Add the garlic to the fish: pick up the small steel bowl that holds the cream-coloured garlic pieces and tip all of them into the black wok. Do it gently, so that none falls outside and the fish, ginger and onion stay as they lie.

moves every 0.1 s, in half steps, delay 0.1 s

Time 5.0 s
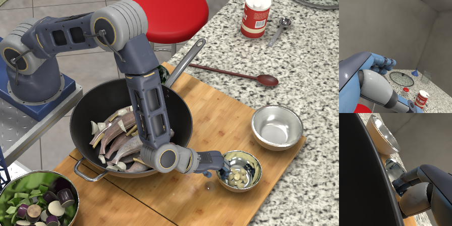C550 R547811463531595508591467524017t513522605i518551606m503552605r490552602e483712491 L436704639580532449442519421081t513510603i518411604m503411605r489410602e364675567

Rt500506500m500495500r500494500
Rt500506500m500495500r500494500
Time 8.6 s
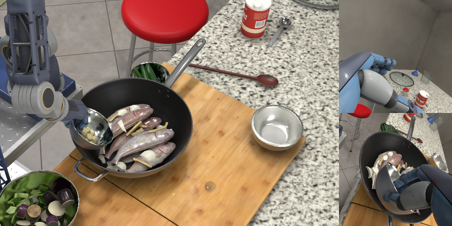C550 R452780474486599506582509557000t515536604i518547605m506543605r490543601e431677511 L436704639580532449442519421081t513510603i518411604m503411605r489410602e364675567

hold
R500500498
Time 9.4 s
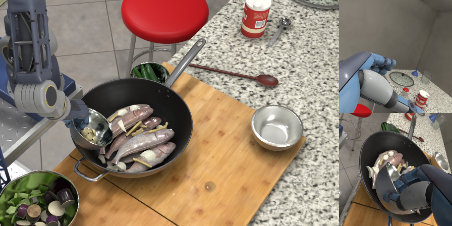C550 R453780474482598504581513557000t515536604i518547605m506543605r490543601e430676512 L436704639580532449442519421081t513510603i518411604m503411605r489410602e364675567

R520474505490500531500
R525476508489500535500
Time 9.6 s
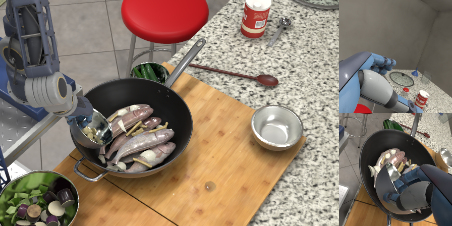C550 R454777475472596501579523557000t515536604i518547605m506543605r490543601e428676515 L436704639580532449442519421081t513510603i518411604m503411605r489410602e364675567

R527480508489500535500
R531484510487500535500
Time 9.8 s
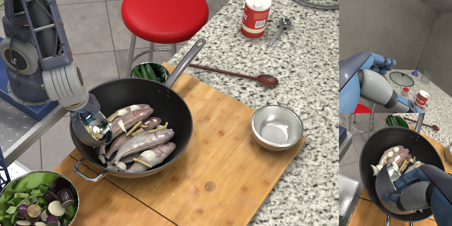C550 R457774475459591497575535555000t515536604i518547605m506543605r490543601e427675517 L436704639580532449442519421081t513510603i518411604m503411605r489410602e364675567

R533486510487502537500
R535488511489502537500
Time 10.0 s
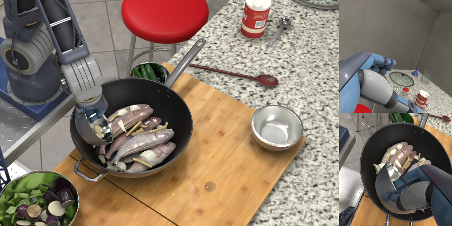C550 R460773477448585493570548553000t515536604i518547605m506543605r490543601e429676518 L436704639580532449442519421081t513510603i518411604m503411605r489410602e364675567

R535490511489500535500
R535494511489500535500
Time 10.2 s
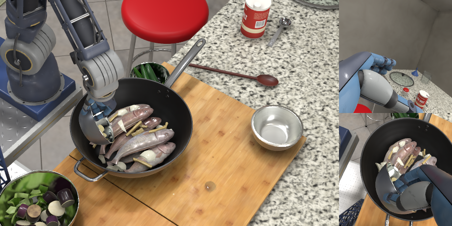C550 R464771478436576490563559551000t515536604i518547605m506543605r490543601e433676518 L436704639580532449442519421081t513510603i518411604m503411605r489410602e364675567

R535494511489500535500
R535494511487500535500
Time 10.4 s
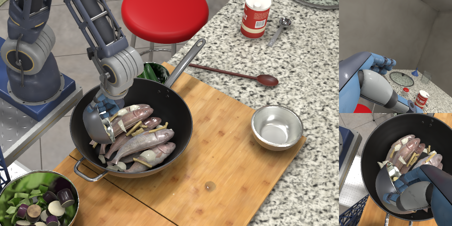C550 R467771479427567487554569548000t515536604i518547605m506543605r490543601e439677517 L436704639580532449442519421081t513510603i518411604m503411605r489410602e364675567

R535494511487500535500
R533494510490500531500
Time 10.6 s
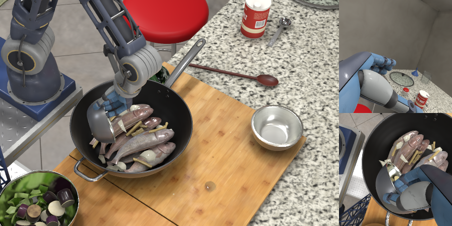C550 R471769480419556484544578544000t515536604i518547605m506543605r490543601e446679518 L436704639580532449442519421081t513510603i518411604m503411605r489410602e364675567

R529494508492500529500
R525496508492500527500
